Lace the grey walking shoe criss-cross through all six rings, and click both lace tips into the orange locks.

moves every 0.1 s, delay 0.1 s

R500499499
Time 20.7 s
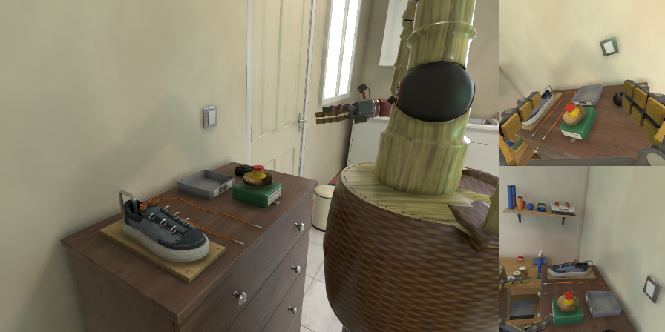C520 R561540503401514504508535593132e613437457

B499503500
B496510500
B493520500
B489530500
B486539500
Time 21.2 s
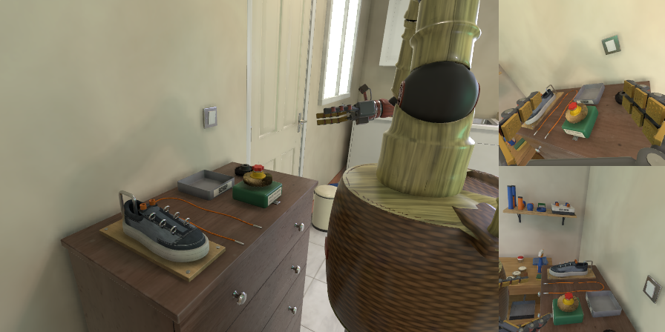C520 R561541498401514504508535593132e613437453

B483546500
B482552499
B481555499
B481555499
B481553500
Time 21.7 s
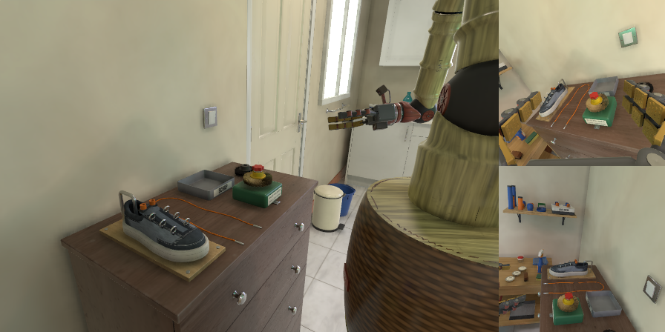C520 R565540474401514504508535593132e617437428

B482549500
R500499500 B484544500
B487536500
B491527500
B494517500
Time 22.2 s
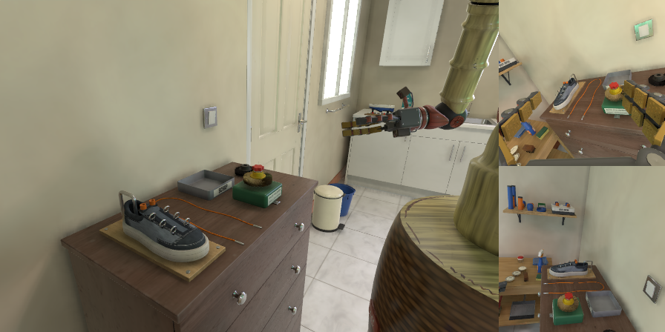C520 R569540448401514504509534593132e621438404

hold
hold
hold
hold
hold
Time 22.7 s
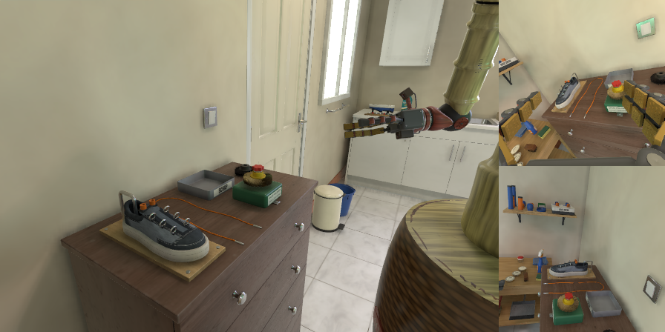C520 R570541446401514504509535593132e622438400

hold
hold
hold
hold
R488504497506488492460
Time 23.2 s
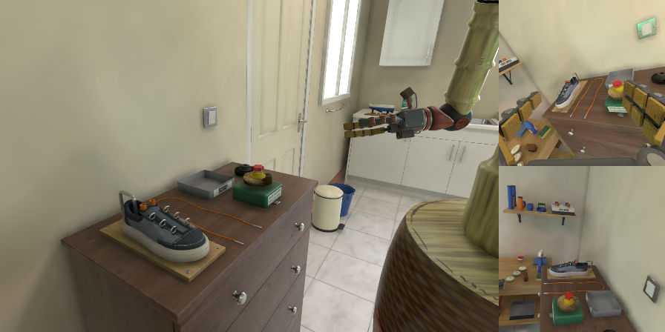C520 R569540445401514504509535593132e622437399

R476508493513477484460
R468505493518470480460
R467501493519470481500
R468502492519470483500
R470508491520469485460
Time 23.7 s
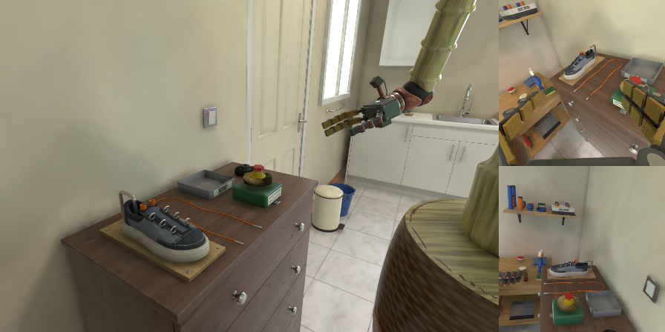C520 R557543443414542472475513596128e609433399

R472512490521469487460
R472512491522469488460
R472513490522469490460
R471513489522469491460
R472513489522469493460
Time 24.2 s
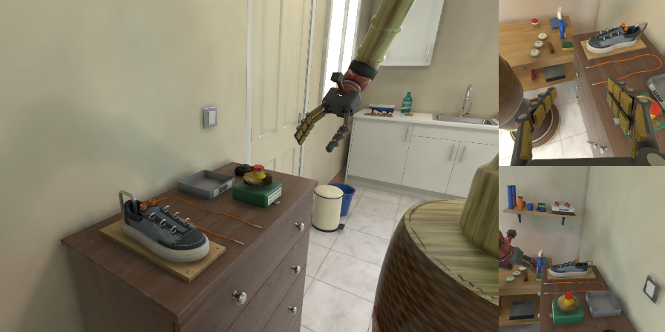C520 R542550439447571454428491569085e590428396

R472512489523469494460
R473512488523468495460
R474513488522468496460
R474513488522468497465
R475513488522467499500
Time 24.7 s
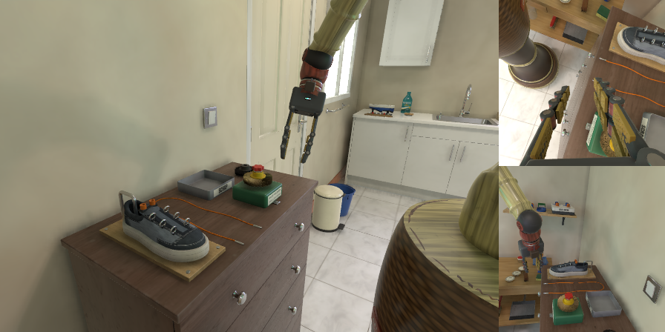C520 R527557433479591466402483514039e574425387

R475512487522467500500
R476513487521467500500
R476514487521467501500
R476514488521467502500
R478514487520467502500
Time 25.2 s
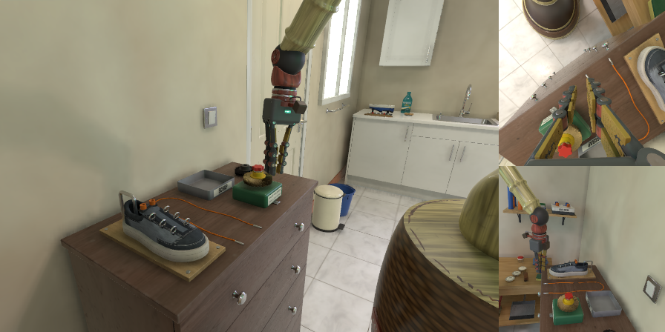C520 R514565428491599494413490452018e566422374

R480513488519468503500
R487508492512479502500
R496502495
hold
hold
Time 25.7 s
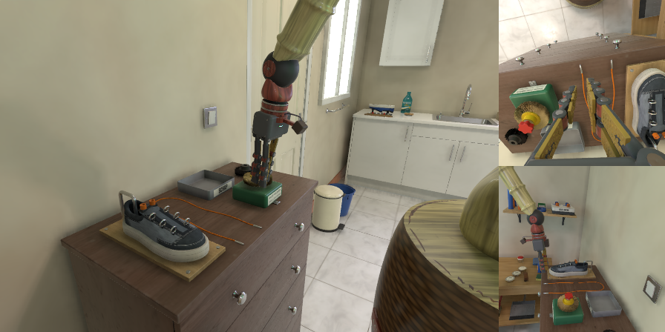C520 R506569424488599512436502423018e563422367

R502499500500500501500
R501499499
hold
hold
hold
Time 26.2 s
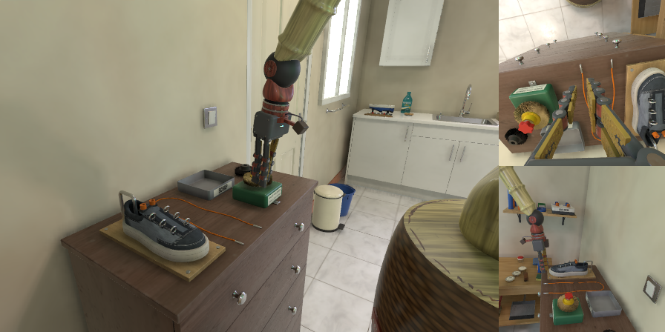C520 R506570424487598512436501423018e563422367

hold
R502497498
R503497498
hold
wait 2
R488508493498498498500
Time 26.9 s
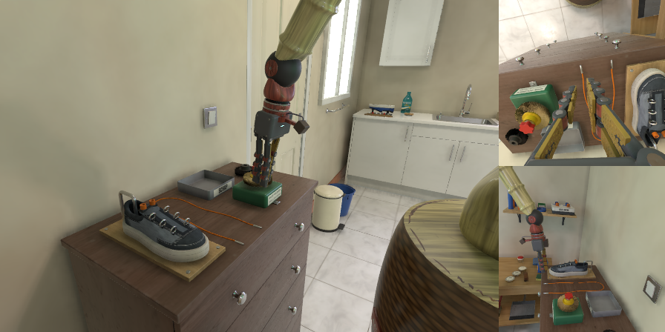C520 R507569424487598512436501423018e563422367

R474518488497496496500
R462527483496495494500
R458530482495494494500
R459533481495493494500
R465535483495493495500
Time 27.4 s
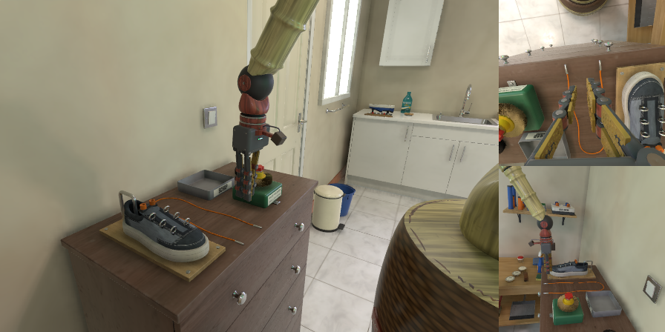C520 R496578419493600507440501420018e549430372

R477537488496495497500
R489536493
R498523497499499500500
R501508499
R501498500
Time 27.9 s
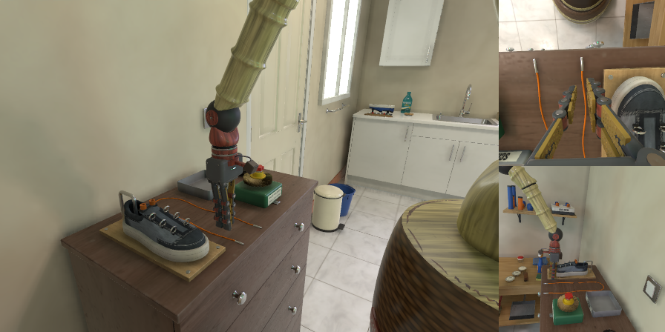C520 R482597413501600500447500415018e534444377

hold
hold
hold
hold
R500498500
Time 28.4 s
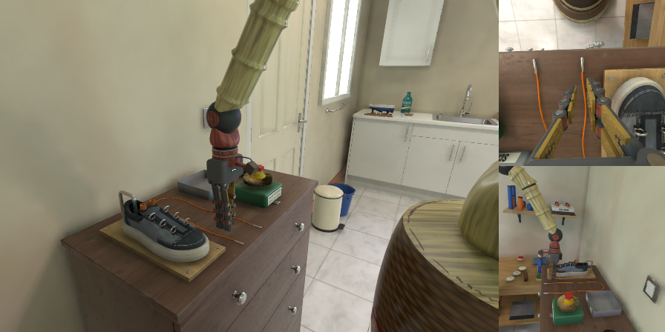C520 R482597413500600500447500415018e534444377

hold
hold
hold
R501507497501497500500
R502515496500495500500
R503520495500494500500
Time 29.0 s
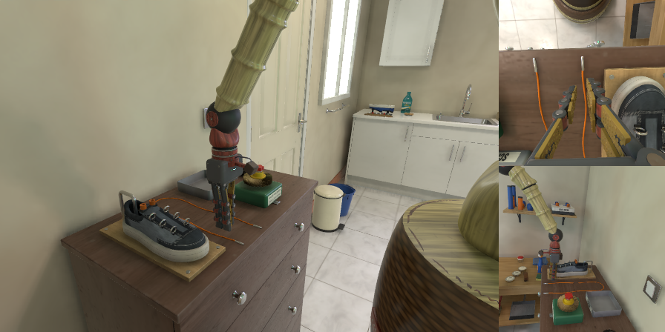C520 R482598413500600500448500414018e533445378

R502516497500495501500
R501513497
R501510498
R501506498
R501502499
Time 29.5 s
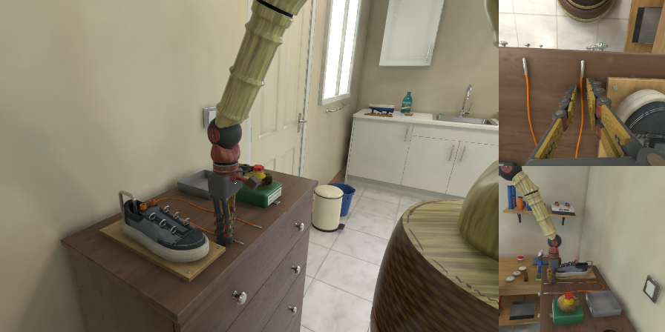C520 R482607412500600500454500411018e530450379

hold
hold
R501503499
R501505499500500500491
R501505499500500500491
R500505499500500499491
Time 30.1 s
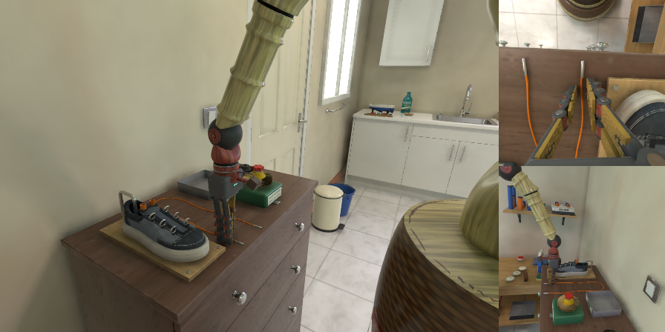C520 R482607412500600500454500411018e530451379

hold
hold
R502504501500501500494
hold
hold
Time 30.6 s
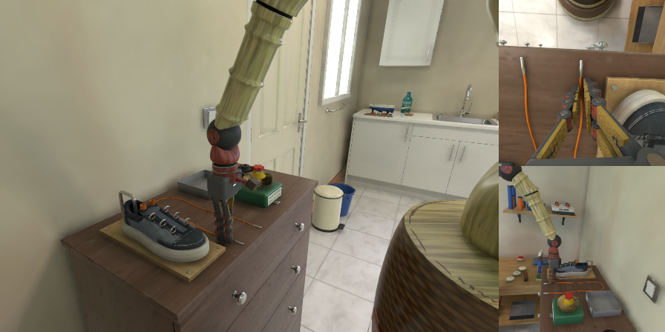C520 R482607412499600500454500411005e530451380

R503503500500500499500
hold
hold
hold
hold
hold
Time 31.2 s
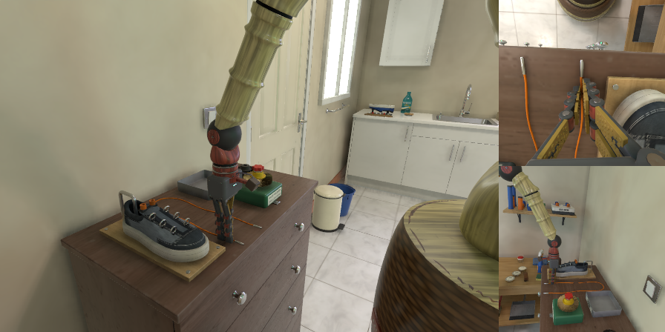C520 R482607412499600500454500411003e530451380

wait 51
R504487497500503499500
R505472495500508499500
R503462495500523500500
R504465494500538500500
R504469494500546499500
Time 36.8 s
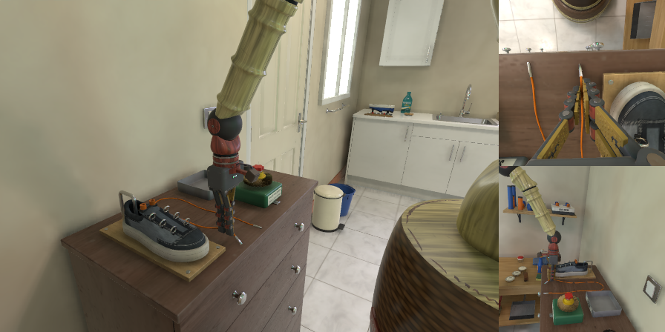C520 R482601411500600500447500415003e534444377

R503471494500548499500
R502472495500548499500
R502471495500548500500
R503471495500548500500
R503471495500549499500
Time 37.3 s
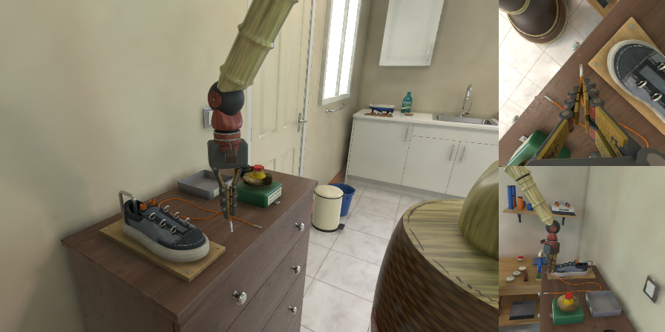C520 R484585409500600500401500487003e540435371

R503471496500549499500
R503471497500548499500
R504471500501548500500
R505474503500548500500
R506481509498548504500
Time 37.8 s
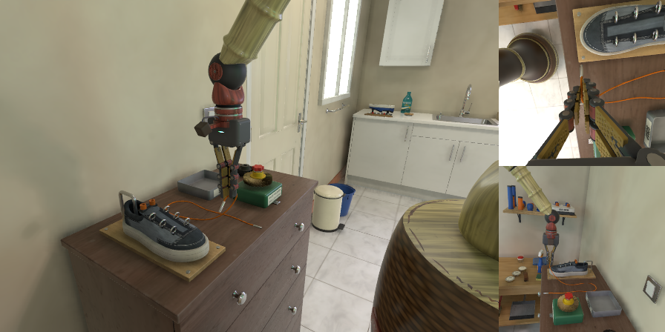C520 R485571407500600500424500565003e547427366

R506491513495546509500
R503505507495543517500
R498514497496539522500
R497517488497525523500
R496516486499511521500
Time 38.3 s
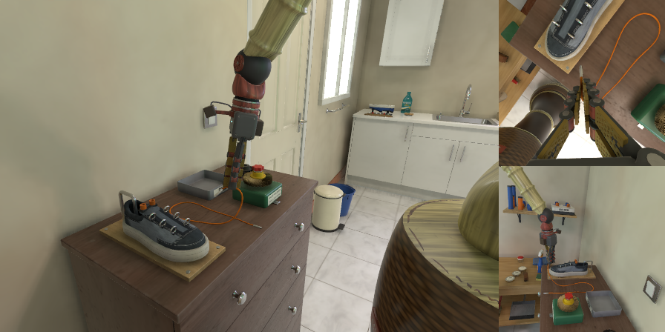C520 R486569411478598498492500600003e556425366

R496516486501502520500
R496516487502500520500
R496514488502500520500
R497513490501500519500
R497511493501499519500
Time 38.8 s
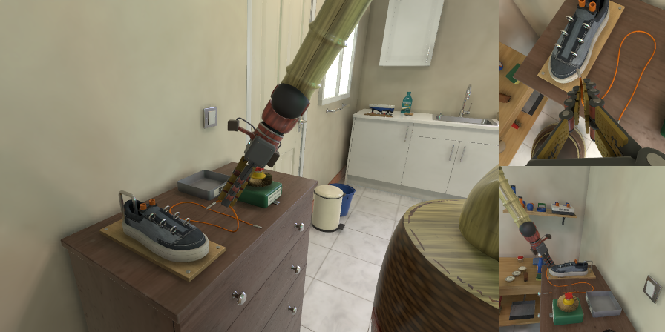C520 R484578405447585501503501600003e568437360

R498510496501499518500
R498508497502499517500e509528498
R498508497502500516500e498519509
R497508497501500516500e491515517
R497508497501500516500e488517521
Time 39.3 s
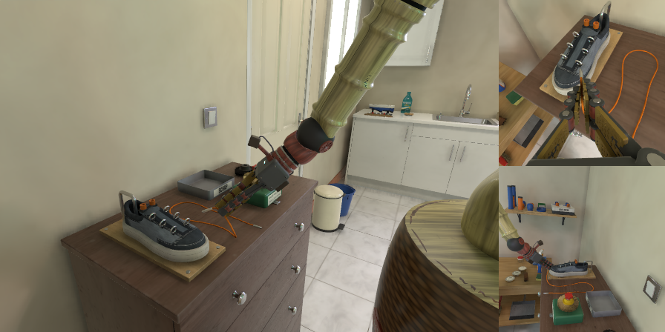C520 R483582403426567501502500600003e575453357

R497507497501500516500e486519523
R497507497501500516500e484522526
R497507498501500514500e485522524
R499503499501500509500
R500500499
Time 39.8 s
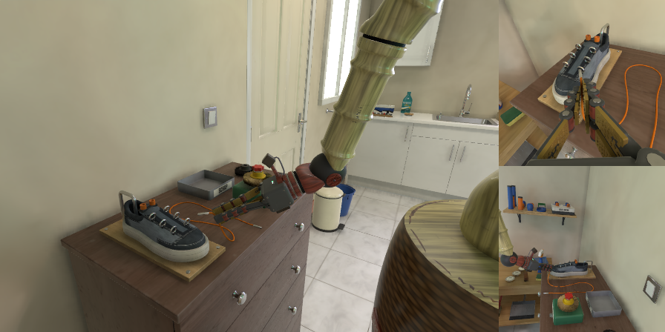C520 R480588401410543502502500600003e568462368

hold
hold
hold
hold
hold
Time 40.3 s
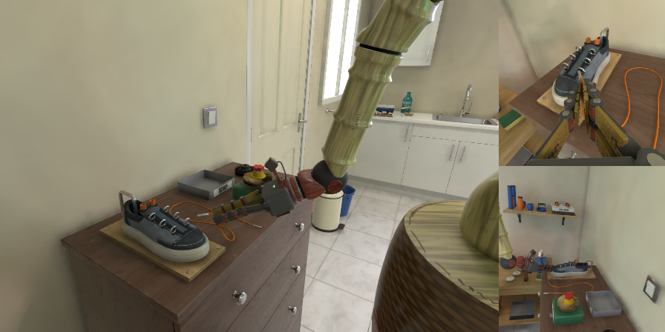C520 R480588401409541502502500600003e568464369

hold
hold
hold
hold
hold
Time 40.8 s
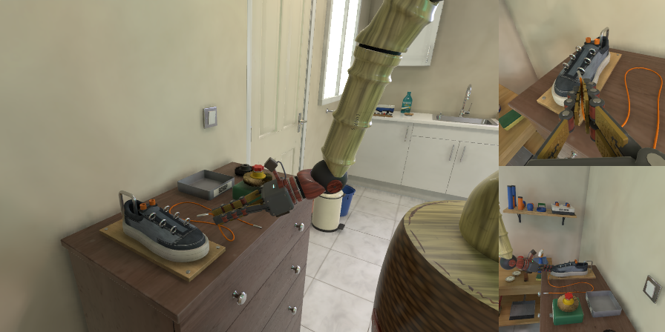C520 R480588401409541502502500600003e568464369

hold
hold
hold
hold
hold
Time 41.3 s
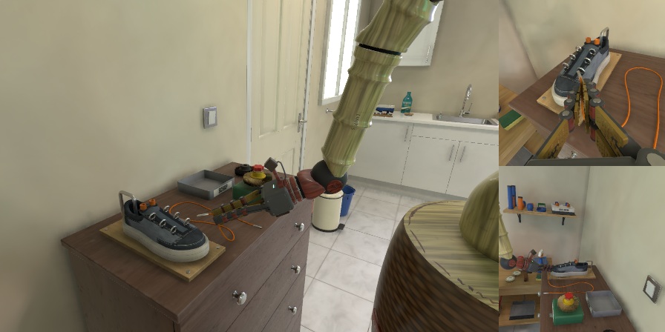C520 R480588401409541502502500600003e568464369

hold
hold
hold
hold
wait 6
R499501498500502500500
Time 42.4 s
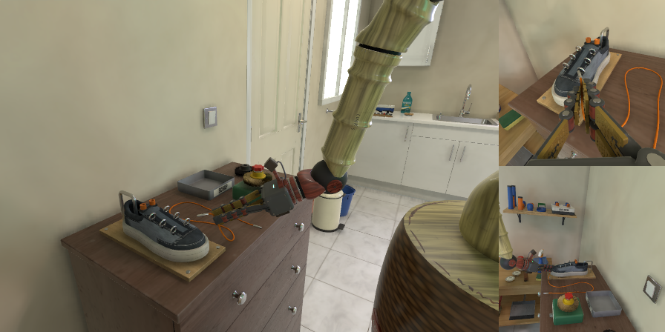C520 R480588401409541502502500600003e568464369

R496503498500504500500e492502500
R494504498500505500500e489502500
R494504499500505500500e489502501
R495506498500505500500
R495504498500505500500
